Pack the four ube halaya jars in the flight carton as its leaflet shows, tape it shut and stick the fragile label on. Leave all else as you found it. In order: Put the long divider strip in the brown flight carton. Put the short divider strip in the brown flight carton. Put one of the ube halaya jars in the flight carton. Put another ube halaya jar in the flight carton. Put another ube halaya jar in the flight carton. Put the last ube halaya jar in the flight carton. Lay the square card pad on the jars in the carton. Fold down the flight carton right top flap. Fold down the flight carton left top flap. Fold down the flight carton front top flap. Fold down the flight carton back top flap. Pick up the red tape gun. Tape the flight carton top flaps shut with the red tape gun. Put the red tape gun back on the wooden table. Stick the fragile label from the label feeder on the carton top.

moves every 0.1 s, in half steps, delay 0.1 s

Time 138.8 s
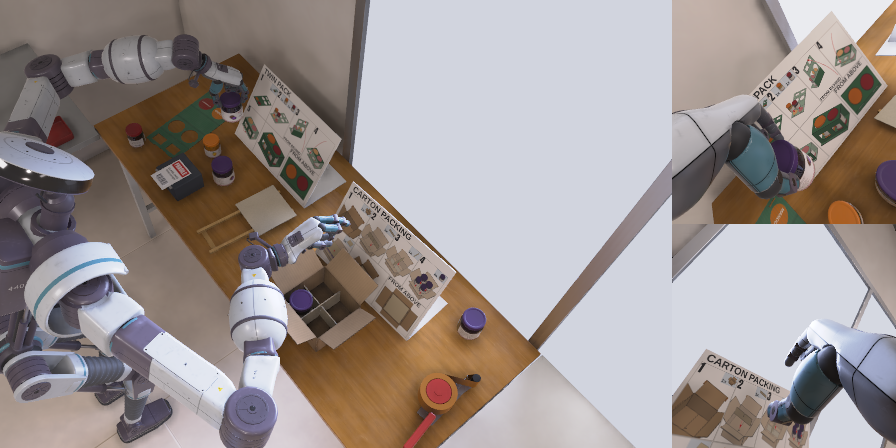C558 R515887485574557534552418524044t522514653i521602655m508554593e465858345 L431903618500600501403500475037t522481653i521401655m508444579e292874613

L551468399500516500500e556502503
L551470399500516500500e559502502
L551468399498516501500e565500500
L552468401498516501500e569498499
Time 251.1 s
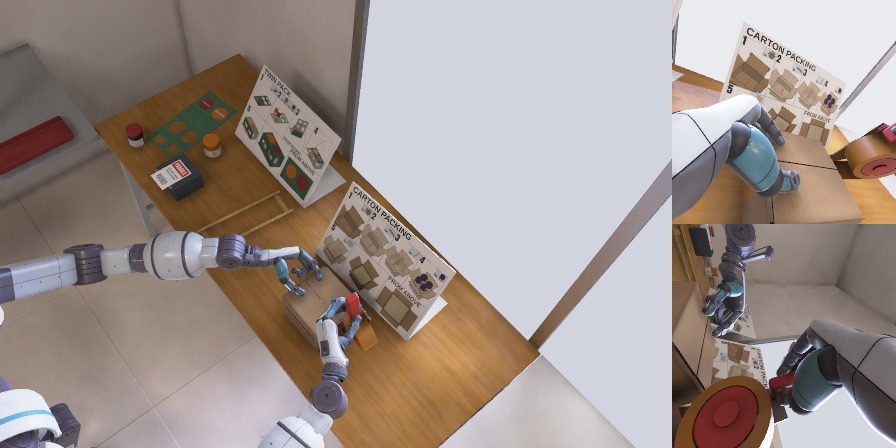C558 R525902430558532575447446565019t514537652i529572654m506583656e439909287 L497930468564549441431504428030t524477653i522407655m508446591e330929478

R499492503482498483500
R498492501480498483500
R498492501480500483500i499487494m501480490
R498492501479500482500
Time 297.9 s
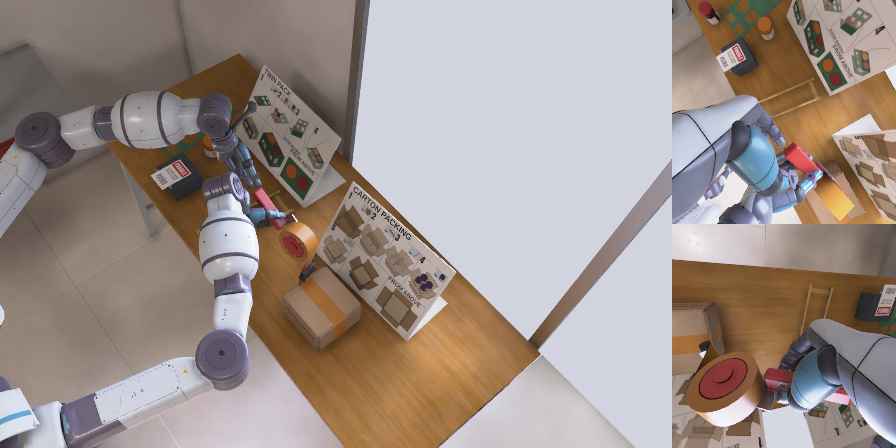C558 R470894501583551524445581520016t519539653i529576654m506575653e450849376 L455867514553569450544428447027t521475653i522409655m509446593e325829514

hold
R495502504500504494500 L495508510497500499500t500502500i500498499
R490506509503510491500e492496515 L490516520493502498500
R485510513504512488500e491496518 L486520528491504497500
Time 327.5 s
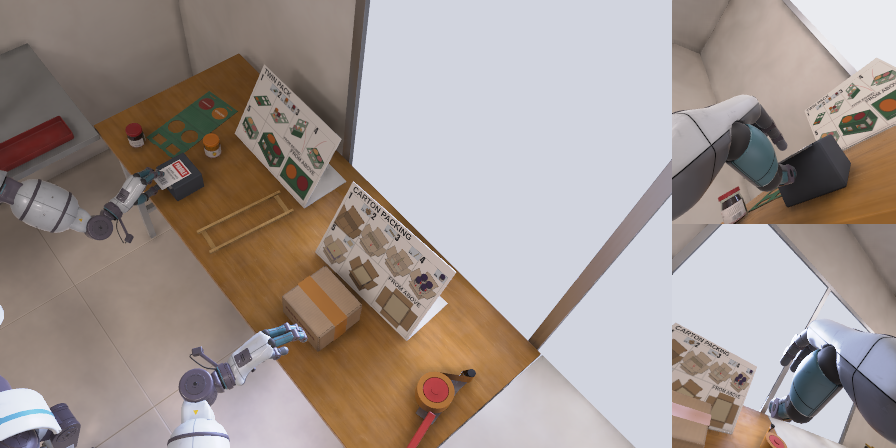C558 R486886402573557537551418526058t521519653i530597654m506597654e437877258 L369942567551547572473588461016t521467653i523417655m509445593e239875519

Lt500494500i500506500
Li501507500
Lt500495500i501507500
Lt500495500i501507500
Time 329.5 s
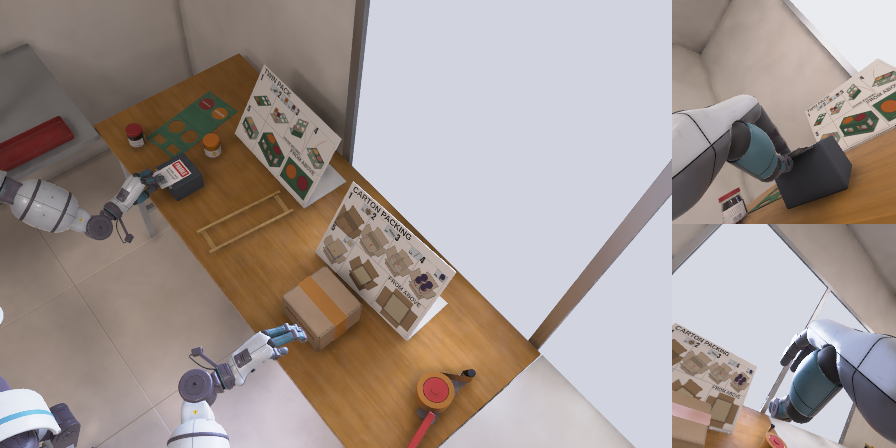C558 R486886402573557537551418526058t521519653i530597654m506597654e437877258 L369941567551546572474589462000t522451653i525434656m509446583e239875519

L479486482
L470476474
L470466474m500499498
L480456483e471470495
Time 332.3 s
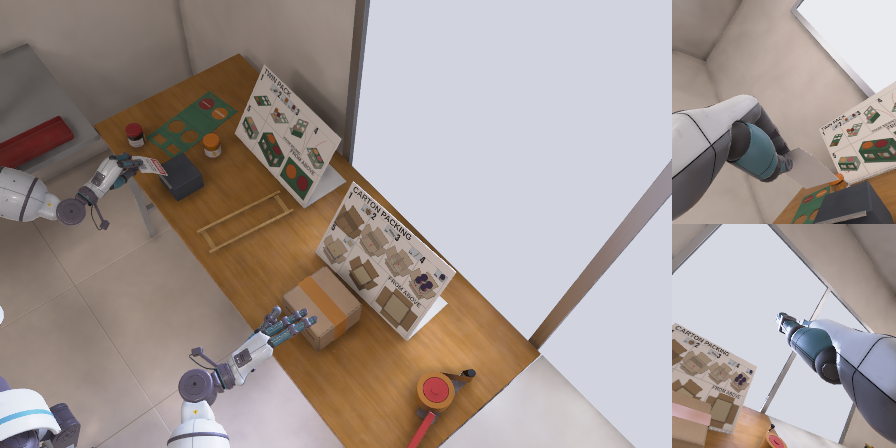C558 R486886402573557537551418526026t577621598i532661636m506674640e437877258 L359909559551547572473588461000t522451652i526437655m509444579e219861512

Rt462446502i497413510m503399451 Lt502490496i502511496
Rt465455494i501447497m501448441 Lt502491496
Rt474469492m500486467 Li501510496
Rt486486495i500497498m501497492
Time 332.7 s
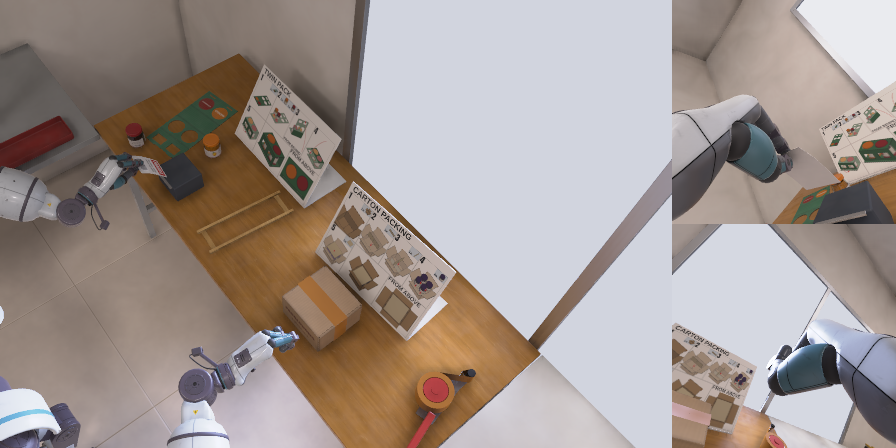C558 R486886402573557537551418526000t544566607i526558653m508556599e437877258 L359909559551547572473588461000t522452652i527437655m509444579e219861512

Rt490491496i499504500m500499497 Li501509496
R506502506496494506500t488493496i498508501 L518488490500506500500
R518504517485484513500t488492496i498510501 L547464470500516500500i501510496
R529506524481478519500t488493497i498511501 L571446454500522500500t502490497i500511496e518490511
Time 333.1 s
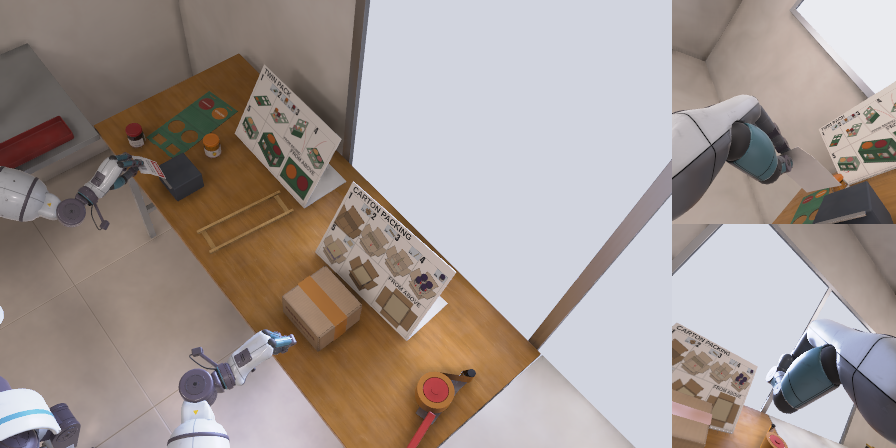C558 R487887403571560538552420529000t544562606i527552651m508554594e437875258 L362907557553547571472588462000t523451651i528437655m509444579e219860513

R532506527480474521500t488491497i498511500 L579442447500524500500i500512496
R530508528478474522500t495496497i499504500 L580440449501526497500
R530506528478474522500t498498498i499500500 L578442449499528498500t502489497
R528506529478474522500i499501502 L576442450500528500500
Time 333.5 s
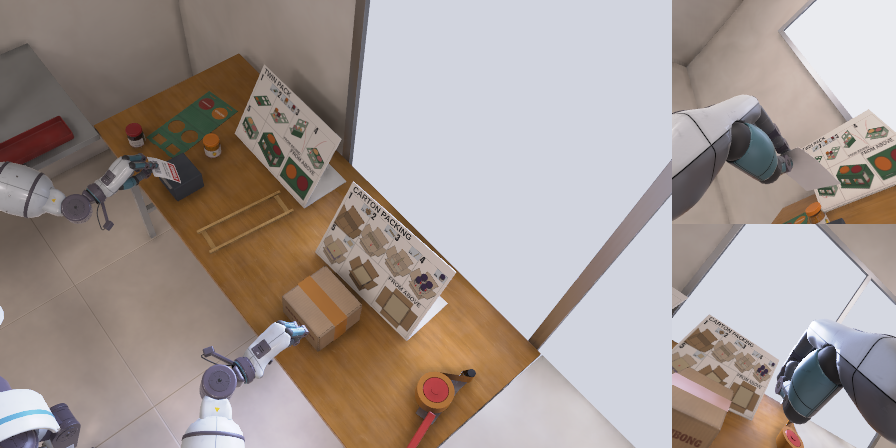C558 R493889409554575538556434550000t532553603i526562651m508554593e440871259 L378895546564546561466589468000t522452652i527437655m509444579e225859516

R531504530480474521500t499500498i500498501 L578440449500526500500t503488496
R531506530480474521500t499501499i499504502 L578440449499526498500t503487496i500513495e537490517
R533506531478474522500t499501499i500497500 L580442449499528498500e542488518
R534508533480474521500 L581442451501528497500e546488519
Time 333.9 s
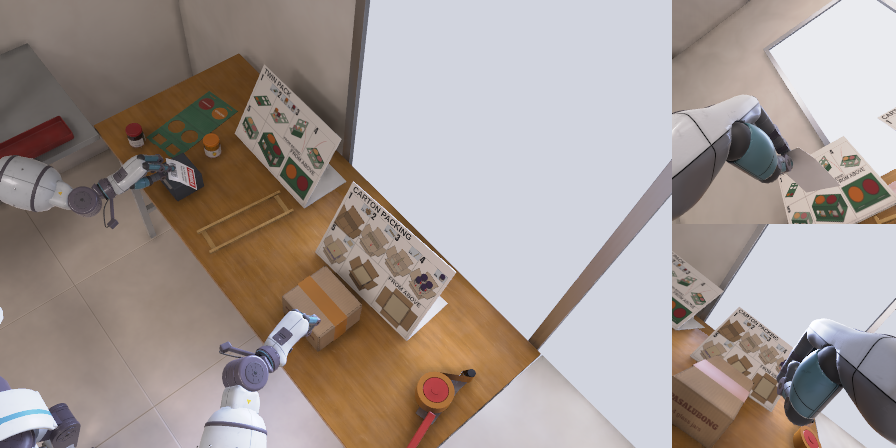C558 R498891414535587533554452569000t530554601i525563653m508554593e444867266 L395883534575546548461589475000t522452652i526437655m509444579e233858519

R535508535482474521500t500501499i501495500 L581442451499526498500e550490519
R533510536489472516500t500501499 L579440451499526498500e554490518
R533512536502468508500i501496499 L579442451499526498500e556488517
R534514533513464500500i500499500 L580446449499526498500e563488517
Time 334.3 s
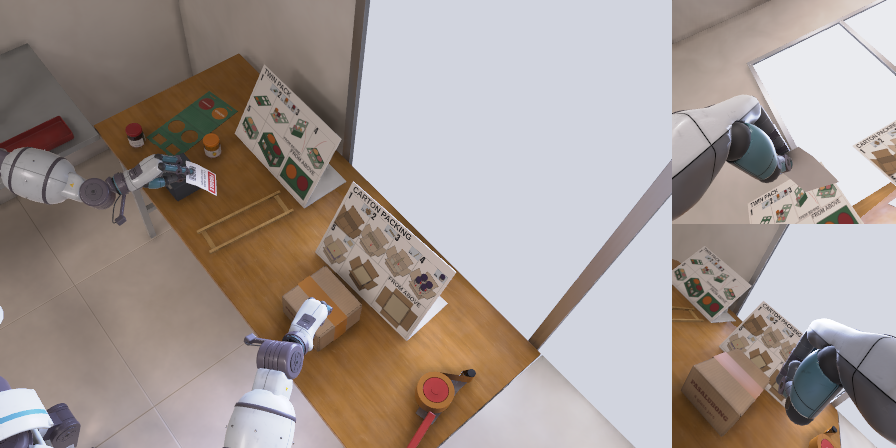C558 R504893422517594529543466584000t530555600i526560654m508554593e450866276 L411871523583545533458589483000t522451652i525437655m509444579e244855523

R536516532516464497500 L582452448499526498500e566492516
R540518533516466497500 L581468451500526500500e568500514
R542518539516466499500 L581480452499526498500e573506512
R540518539516464499500 L581498451499528498500e576518509
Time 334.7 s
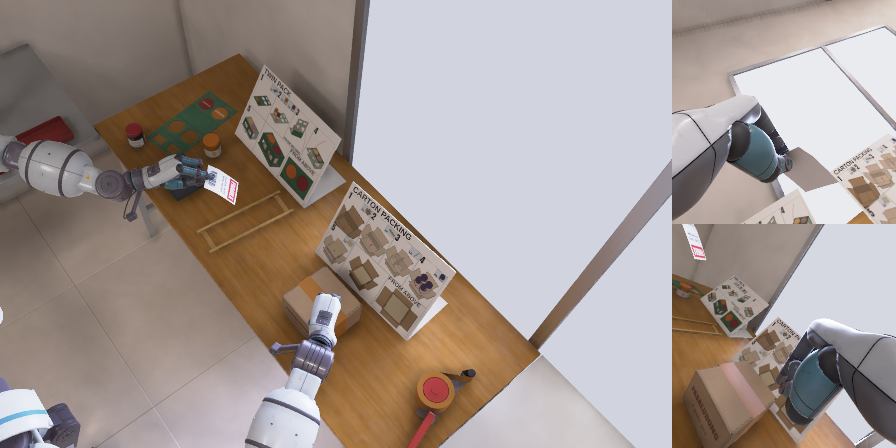C558 R511896429510590542521457588000t530555600i526559653m508554593e452872285 L428862511587545518456589491000t522451652i525437655m509444579e259854526

R540518539516464497500 L583512450499528498500e580532506
R531512532514472498500 L583528450499526498500
R514510517 L584544447499526498500
L578544449499524498500e580592487
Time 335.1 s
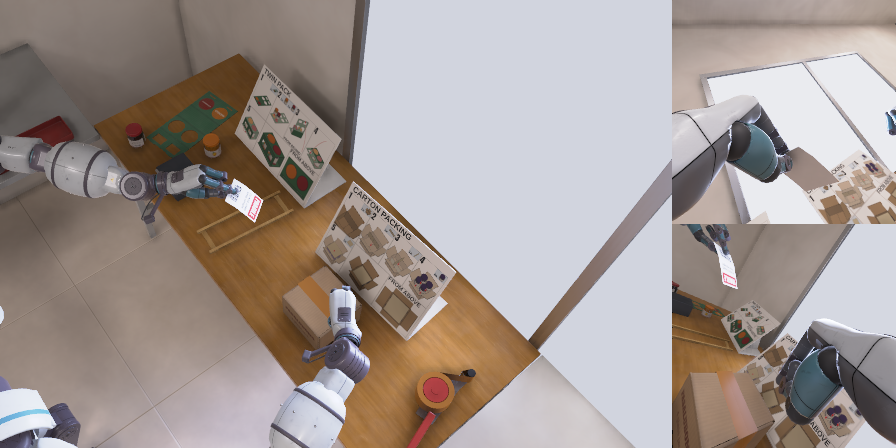C558 R518899437500585553501447585000t530555600i526559654m508554593e454882298 L448866498590544498456590501000t522451652i525437655m509444579e276864526

L569544454499522498500e575600478
L562540457499520498500e568612469
L550536467499516498500e557618462
L539524477499510498500e546622453
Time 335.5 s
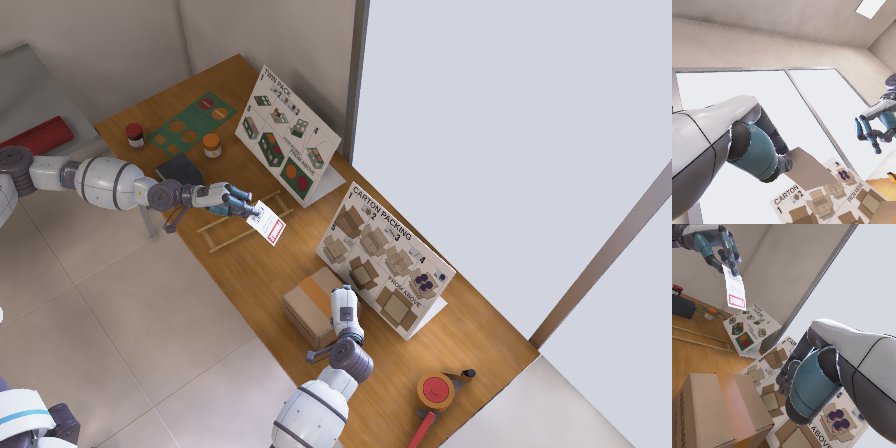C558 R518898437500585553501447585000t530555600i526559654m508554593e454881298 L460874489589544486456590506000t522451652i525437655m509444579e291885520

L528516482499508498500e543636438
L524518484499508498500e545630431
L523520486500506500500e543600438
L526514483499506498500e541564451
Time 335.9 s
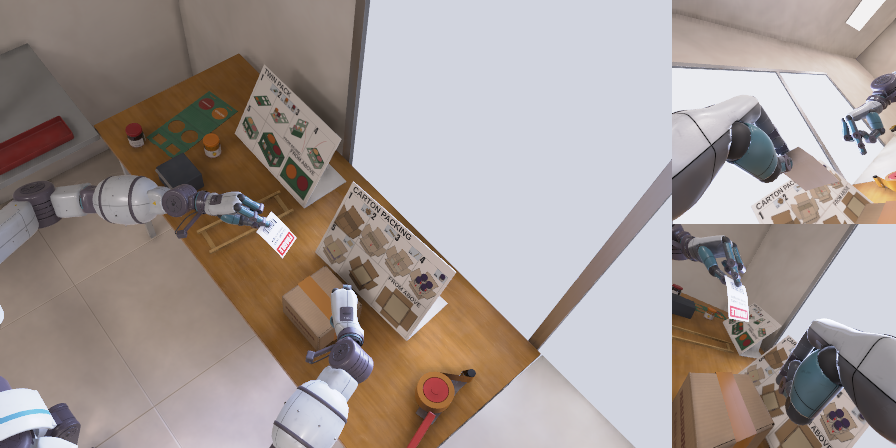C558 R518899437500585553501447585000t530555600i526559654m508554593e454881298 L466878486588544481457590509000t522451652i525437655m509444579e299909508

L539524477499510498500e556560446
L560538464499518498500
L579550451500524500500
L588552446499524498500
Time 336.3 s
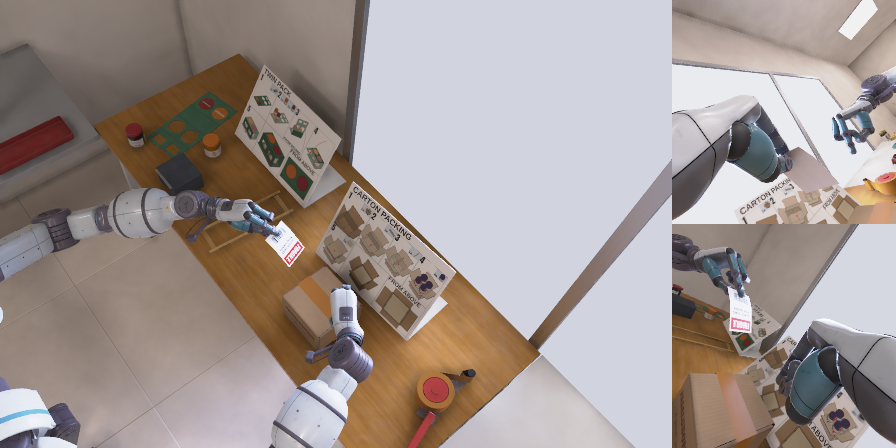C558 R518899437500585553501447585000t530555600i526559654m508554593e454881298 L475884480586543472459590513000t522451652i525437655m509444579e315922493

L586554447499524498500
L584554447500524500500
L584550449500524500500t505488496i502513495
L586552449500524500500
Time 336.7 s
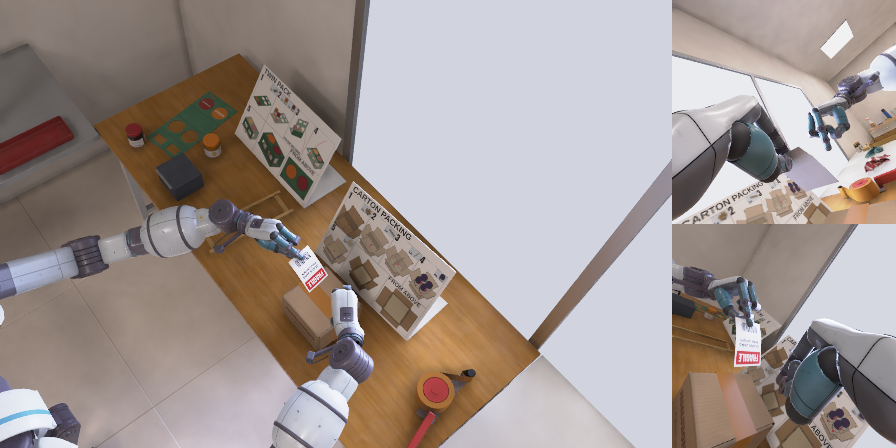C558 R518899437500585553501447585000t530555600i526559654m508554593e454881298 L493895468579542456463591520000t522451652i525437655m509444579e338923477

L570544456500520500500
L538522475
hold
hold
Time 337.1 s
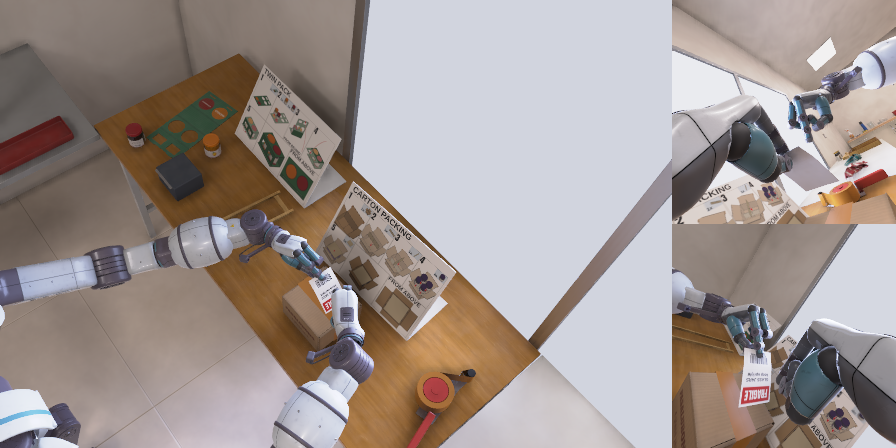C558 R519899437500585553501447585000t530555600i526559654m508554593e454881298 L505902460574542447466591524000t522452652i525437655m509444579e350918470

hold
hold
hold
R504502499 L504502499
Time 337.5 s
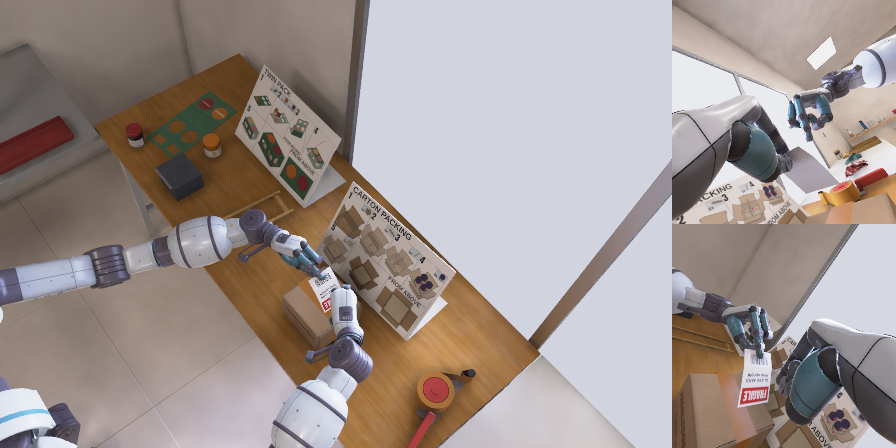C558 R518899437500585553501447585000t530555600i526559654m508554593e454881298 L504902460574542448465591524000t522452652i525437655m509444579e350918471

hold
R500500500 L501500502
hold
hold
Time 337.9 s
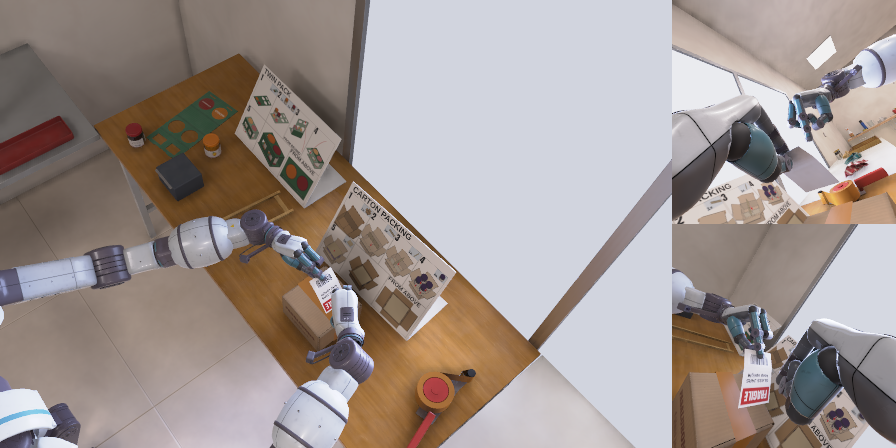C558 R518899437500585553501447585000t530555600i526559654m508554593e454881298 L505902460574542448465591524000t522452652i525437655m509444579e350918470

R501512504 L496524499
R499524511 L491546499
R499532515 L490558501e490526482
R501530515 L490550503500498500500e493522484
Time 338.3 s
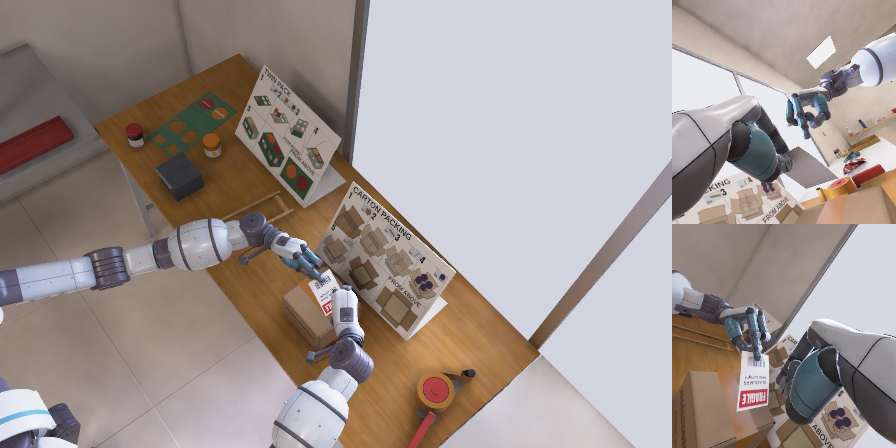C558 R518902438500585553501447585000t530555600i526559654m508554593e454883299 L504908460574542448465591524000t522452652i525437655m509444579e349921469

R501528515 L489548504e492518488
R499526515 L490538508
R497528516 L490536509
R498530513 L490536509
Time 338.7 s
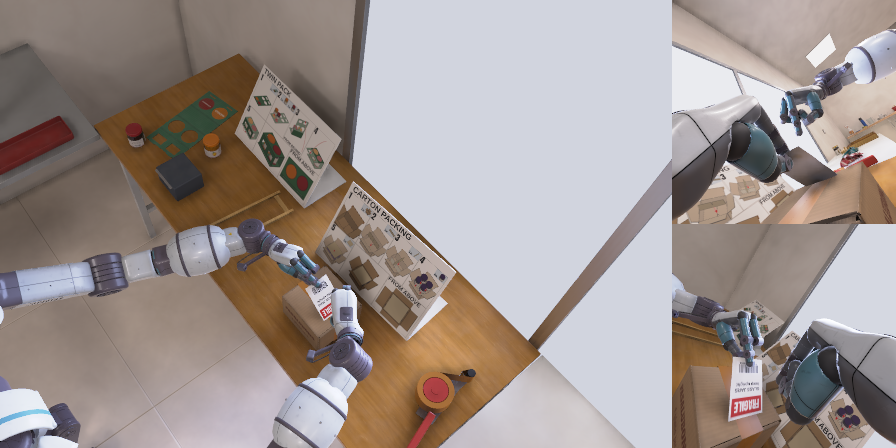C558 R518908441500585553501447585000t530555600i526559654m508554593e453886302 L502918462575542449465591524000t522452652i525437655m509444579e347924467

R501530515 L490534509
R499532515502498499500 L491532511
R493542517e496516512 L494520508
R487554517500500500500
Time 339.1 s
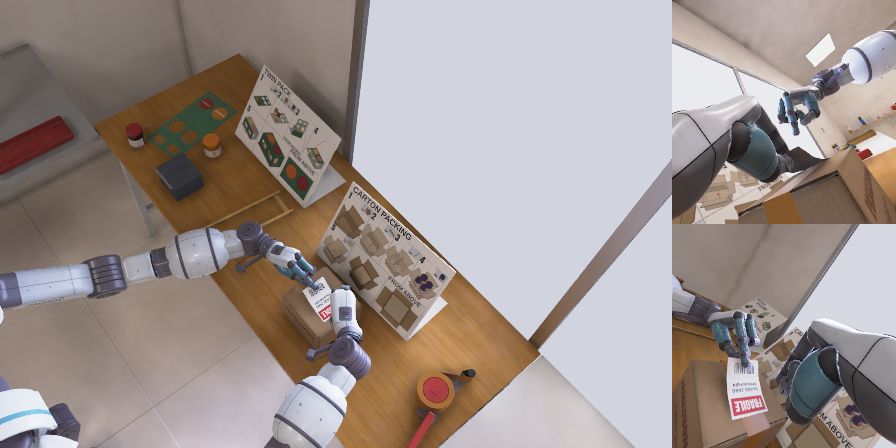C558 R518914444500585553500447585000t530555600i526559654m508554593e453890305 L500924464575542449465591524000t522452652i525437655m509444579e346925466

R483562520
R483564518
R488552514
R492542509
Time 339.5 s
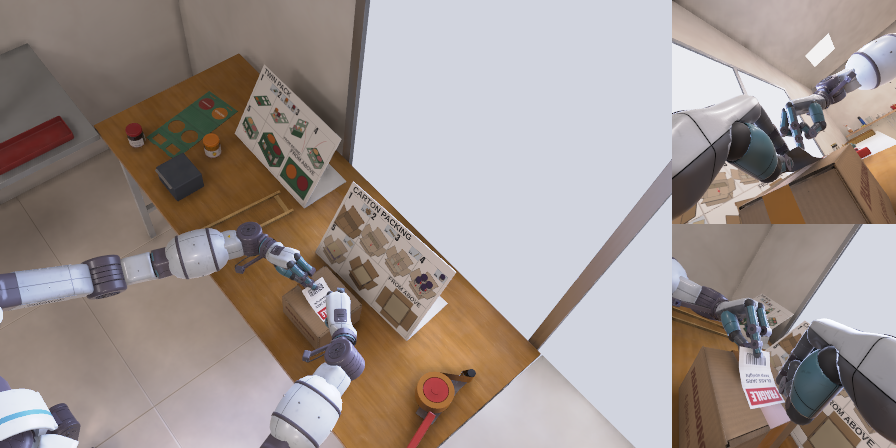C558 R515927448500585553500447585000t530555600i526559654m508554593e451896308 L500925464575542449465591524000t522452652i525437655m509444579e346925466

R496532506
R497528503
hold
hold
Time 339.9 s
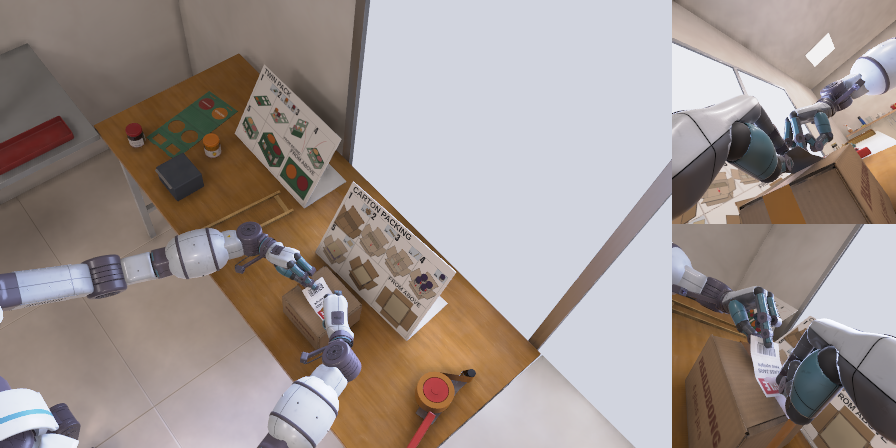C558 R514932449500585553500447585000t530555600i526560654m508554593e450898309 L500925464575542449465591524000t522452652i525437655m509444579e346925466

R501512502
hold
Ri500498499
hold
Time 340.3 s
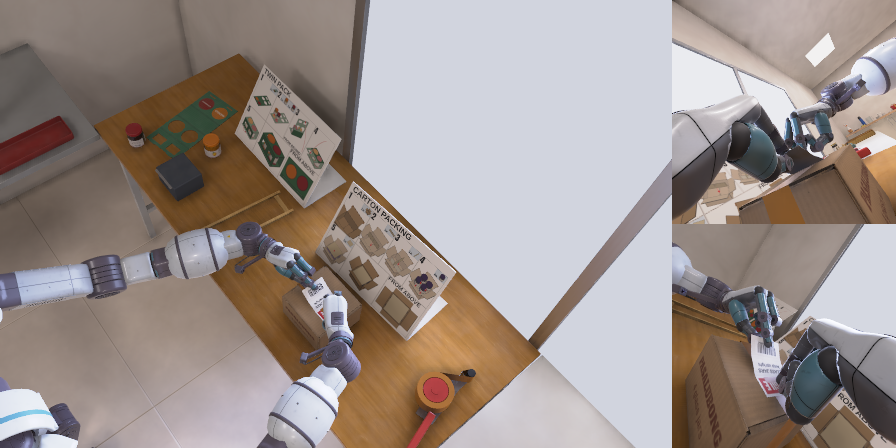C558 R514932449500584553500447584000t530555600i526561654m508554593e450898309 L499925464575542449465591524000t522452652i525437655m509444579e346925466

Ri500497499
L501500502
hold
hold
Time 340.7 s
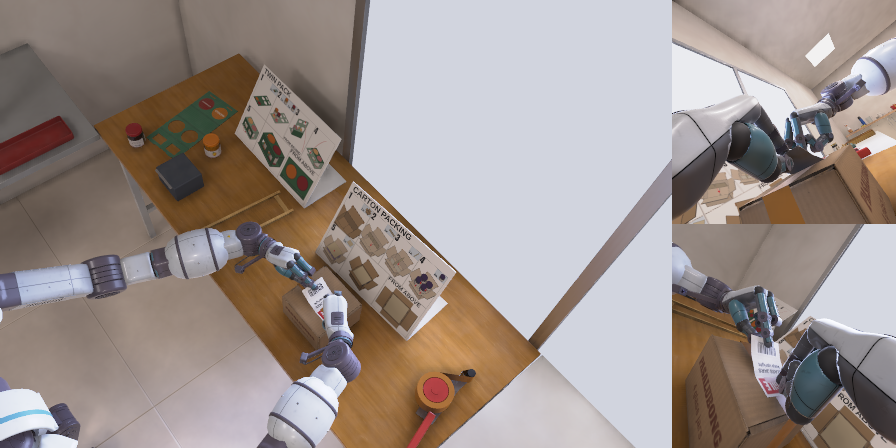C558 R514932449500584554500446584000t530555600i526560654m508554593e450898309 L499924464575542449465591524000t522452652i525437655m509444579e346925466

Lt503491498i501509497
Lt501497499i500503499
Lt500501500i500499500
hold
Lt500501500i500499500
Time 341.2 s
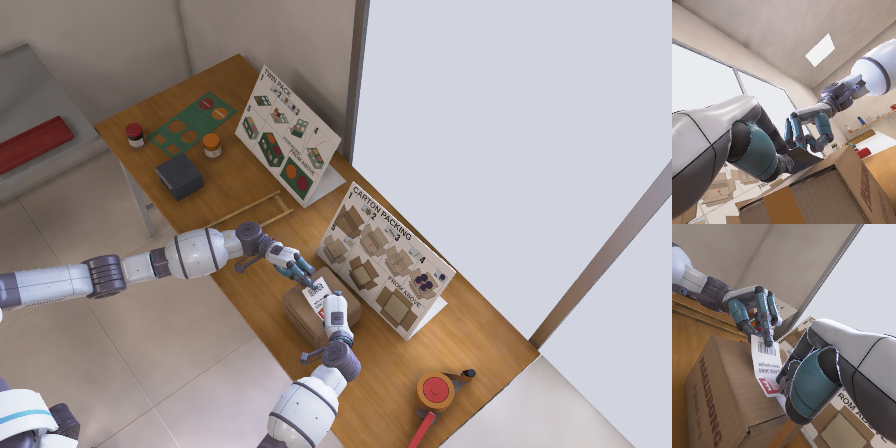C558 R514932449500584553500447584000t530555600i526560654m508554593e450898309 L499924464575542449465591524000t522453653i525436655m509444579e346925466

Lt500501500i500499500
Lt500503500i499497500
Lt500508500i499492500m500501504
Lt500510500i499491500m500502508
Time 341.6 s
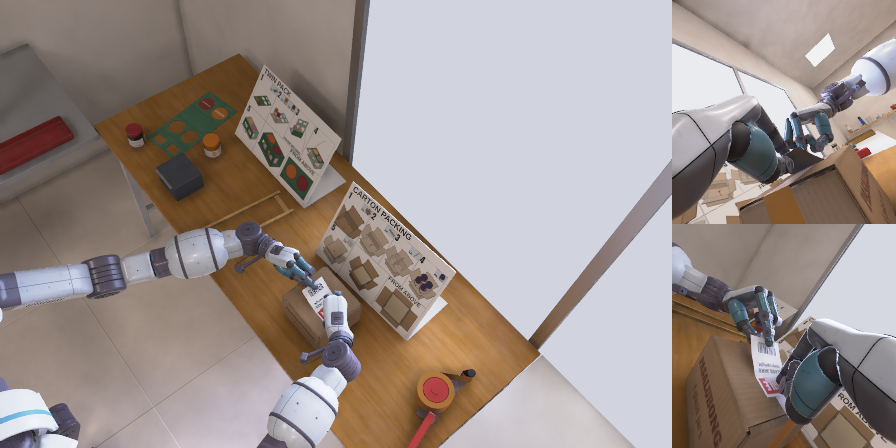C558 R514932449500585553500447584000t530555600i526560654m508554593e450898309 L499924464575542449465591524000t521455653i525434655m509444579e346925466

Lt500510500m500503507
Ri501497499 Li499496500m500503506
Lt501504500m500501504
Lt501502501i500499500
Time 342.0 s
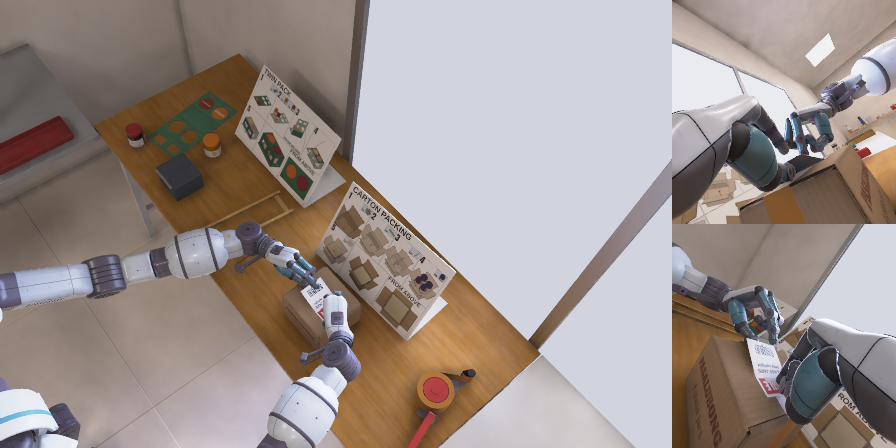C558 R514932449500584553500447584000t530555600i526560654m508554593e450898309 L499924464575542449465591524008t521465653i524426655m509448587e346925466

Lt501500501m500500503
Ri500496498 Lt501499501m500499503
hold
Ri500495498 Lt501498500
